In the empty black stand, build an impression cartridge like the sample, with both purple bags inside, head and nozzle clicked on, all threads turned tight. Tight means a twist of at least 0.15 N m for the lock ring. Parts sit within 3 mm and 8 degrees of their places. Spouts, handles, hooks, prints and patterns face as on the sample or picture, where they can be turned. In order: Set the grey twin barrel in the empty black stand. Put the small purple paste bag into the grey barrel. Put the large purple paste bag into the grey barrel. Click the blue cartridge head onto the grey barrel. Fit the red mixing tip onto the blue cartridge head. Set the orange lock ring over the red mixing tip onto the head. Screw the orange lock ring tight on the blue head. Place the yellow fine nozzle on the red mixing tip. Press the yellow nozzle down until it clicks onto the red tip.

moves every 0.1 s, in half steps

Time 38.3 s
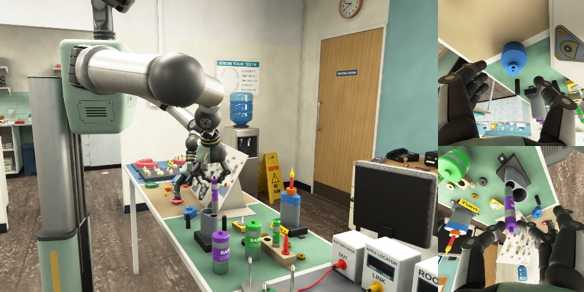C510 R496572495507590543401500516016t500482644i523578644m500516646r477578644e480497392 L468612566493591460599500483083t500551645i523450646m500450647r477450646e432514647

hold
hold
R496500499499500502500
R494504498499500504500
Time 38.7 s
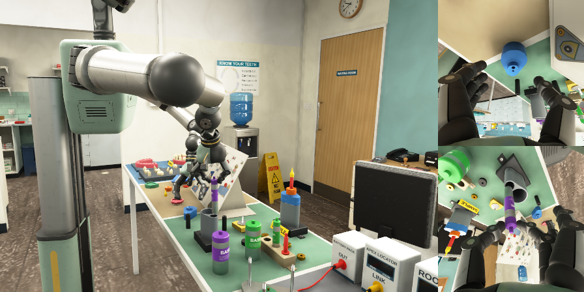C510 R496573495506590542401499516016t500482644i523578644m500516646r477578644e480497392 L468613566493591460599500483083t500551645i523450646m500450647r477450646e432514647

R494506498
R494506498501500503500
R494512498
R496522499
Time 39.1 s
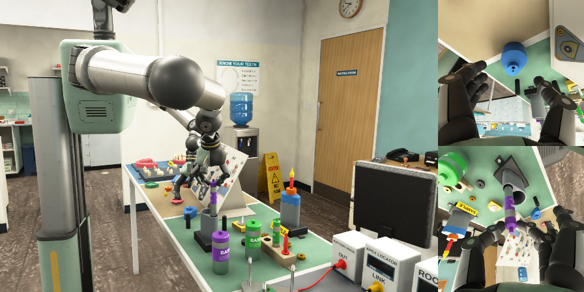C510 R495575495505590543401497516016t500482644i523578644m500516646r477578644e480498392 L468613566493591460599500483083t500551645i523450646m500450647r477450646e432514647

R496536499
R498546499
R499558497
R499566497
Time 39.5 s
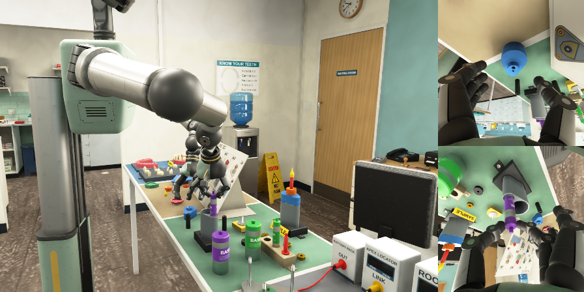C510 R495587494504590543401497516016t500482644i523578644m500516646r477578644e479503392 L468613566493591460599500483083t500551645i523450646m500450647r477450646e432514647

R496566499e499528508
R496562499
R496550499
R496536499
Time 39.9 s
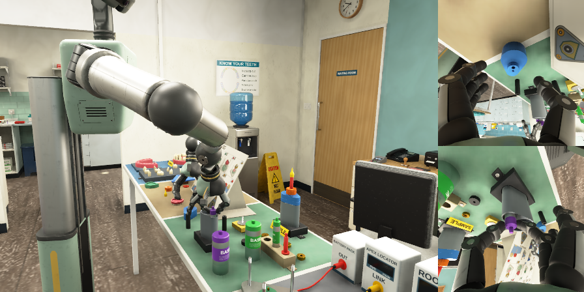C510 R495599494505590543401497516016t500482644i523578644m500516646r477578644e478510393 L468613566493591460599500483083t500551645i523450646m500450647r477450646e432514647

R498518499
R499506497498500499500
hold
hold
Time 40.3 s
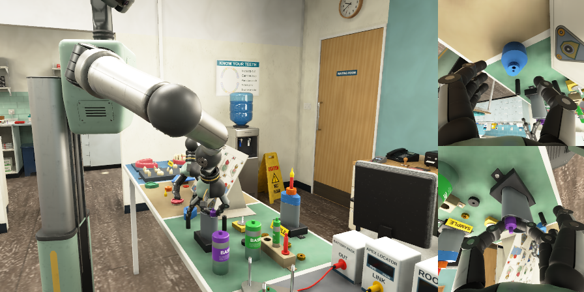C510 R495600495505590543401497516016t500482644i523578644m500515645r477578644e478511394 L468613566493591460599500483083t500551645i523450646m500450647r477450646e432514647

R499506497t500507498m500490497
Rt500502499m500496499
Rt500499500m500500501
R499502497m500501500
R499482497t500499500
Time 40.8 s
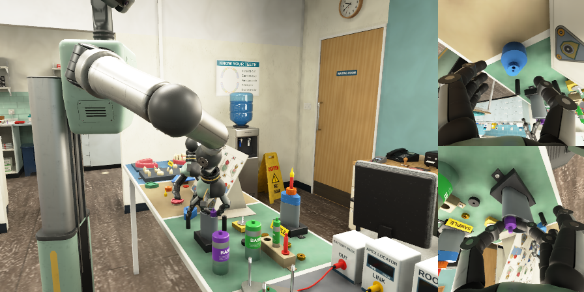C510 R495600494505590542401497516019t500480645i523578644m500517645r477578644e478510394 L468613566493591460599500483083t500551645i523450646m500450647r477450646e432514647

R499464491m500501500
R503464461t500497500i500502499m500503500r500502499
R503478425t500493500i500509496m500508500r500509496
R506488405501500498500t500490500i500513493m500511501r500513493
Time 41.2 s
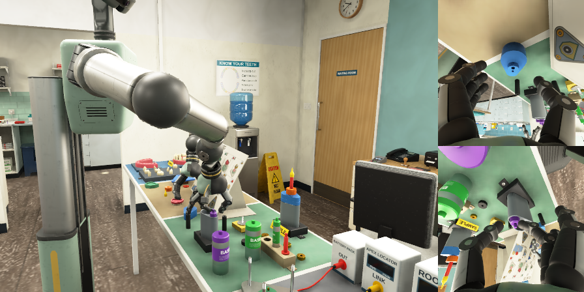C510 R496594484505591542401498516028t500476645i523583642m500522646r477583642e473506387 L468613566493591460599500483083t500551645i523450646m500450647r477450646e432514647

R507492401t500488500i500517490m500513501r500514492
R508490399501500498500t500487500i500515490m500513501r500513491
R510486406501500498500t500487500i500511492m500512500r500511492
R506492428501500498500t500487500i500506495m500512500r500509493
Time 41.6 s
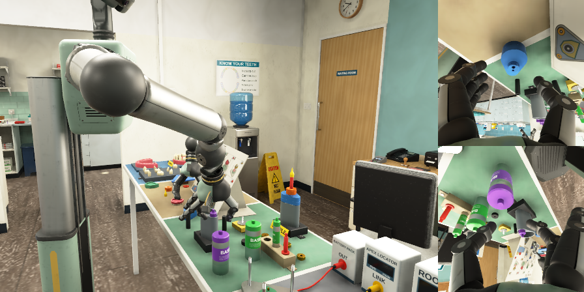C510 R498592463507590543401499516056t500462645i523600631m500536647r477598633e457499375 L468613566493591460599500483083t500551645i523450646m500450647r477450646e432514647

R505498451t500489500i500503497m500511500
R502502475t500492500
Ri500503498m500504500
Ri500503497
